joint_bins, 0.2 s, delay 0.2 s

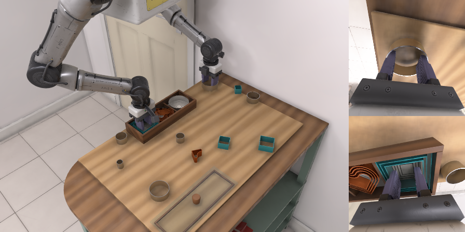R joints -40 20 -39 114 -11 -71 54, 35 -126 55, 0 1 -100, -15 -99 -1, 31. L joints -45 12 -1 114 8 -68 87, 96 281 47, 0 -1 -100, 99 -17 1, 45. Torso joints 613. Base. Camera 720 -802 928, -46 59 -66, 81 59 -3

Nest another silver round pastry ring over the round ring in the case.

131 129 128 140 131 114 123 83 123 129 122 145 123 116 126 127 128 128 128 128
